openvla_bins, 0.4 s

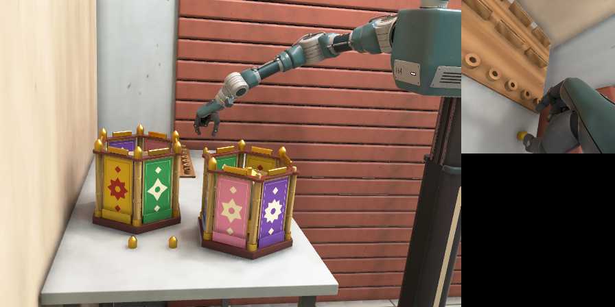R -93 -80 1756, -4 86 51, -100 -7 4, 23, tips 15 20 124, 15 74 125, 6 43 74, -10 40 66, -21 39 60. Base. Camera 514, 7 -96 -28

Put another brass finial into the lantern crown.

123 157 173 130 141 133 61 128 128 128 128 128 128 128 128 128 128 128 128 128 128 128 128 128 128
